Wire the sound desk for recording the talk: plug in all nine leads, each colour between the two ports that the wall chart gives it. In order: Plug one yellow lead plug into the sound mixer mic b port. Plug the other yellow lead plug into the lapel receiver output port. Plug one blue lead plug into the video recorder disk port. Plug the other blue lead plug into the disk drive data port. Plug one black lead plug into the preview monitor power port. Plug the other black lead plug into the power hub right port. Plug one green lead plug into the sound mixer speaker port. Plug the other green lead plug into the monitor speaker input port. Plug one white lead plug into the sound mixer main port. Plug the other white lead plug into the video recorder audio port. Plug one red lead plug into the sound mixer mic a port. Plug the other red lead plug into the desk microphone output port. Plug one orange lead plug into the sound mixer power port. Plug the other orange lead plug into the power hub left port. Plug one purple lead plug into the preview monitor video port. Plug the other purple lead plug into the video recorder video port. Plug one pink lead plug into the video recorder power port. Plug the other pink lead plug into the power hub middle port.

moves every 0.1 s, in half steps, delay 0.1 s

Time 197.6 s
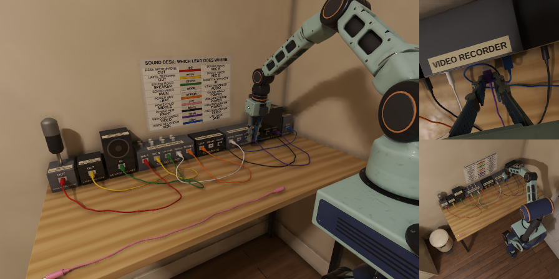C521 R548594498492598516589500546019e590478423

R498506518
R496504520
R493500517500500500500
R491498514
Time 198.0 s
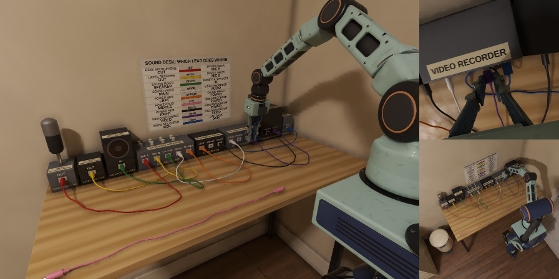C521 R548595502492599515589500546019e589482425

R490502520
R488500524
R486500525
R490500520
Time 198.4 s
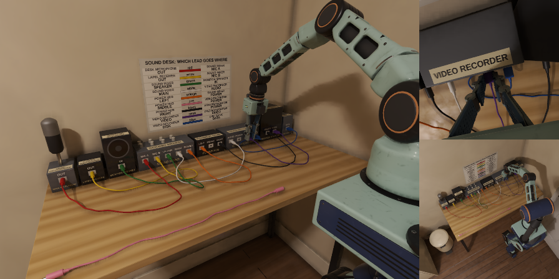C521 R547594503493599513589501546019e587484426

R491500516
R498502508
R503504497
R504504495
